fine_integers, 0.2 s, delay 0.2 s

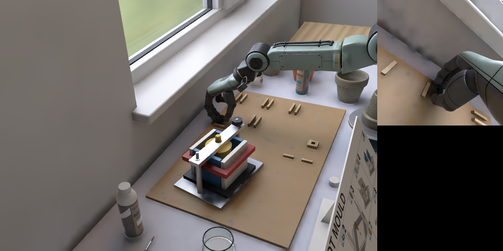R 716 -9 790, 2 -1 -100, 99 -13 2, 23, tips 20 35 148, 31 78 150, 8 75 150, -14 49 74. Camera 320 1020 1478, 38 -75 -55, -91 -41 -7
71647,-943,78980,23441,20651,158,2252,1981,3488,14823,3064,7765,14960,801,7536,14965,-1353,4881,7387

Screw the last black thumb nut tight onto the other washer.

71043,1882,86370,22046,22164,155,712,2081,4788,14473,2971,7237,14837,780,6877,14695,-1356,5038,6898
